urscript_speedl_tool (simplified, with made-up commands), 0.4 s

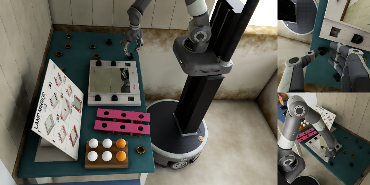R 62 994 1296, 0 100 0, -95 0 -31, 33, tips 0 -29 176, 30 28 178, 0 27 178, -30 27 178. Base. Camera 1923, 8 73 68, 99 -11 0

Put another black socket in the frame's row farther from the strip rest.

speedl(in_tool([-0.055, -0.017, 0.046, 0.01, 0.00, 0.00]), a=5)
rq_move(199)
set_thumb([0.000, 0.000, 0.000])
set_index([0.000, 0.000, 0.000])
set_middle([0.000, 0.000, 0.000])
set_ring([0.000, 0.000, 0.000])
set_base([0.000, 0.000, 0.000])
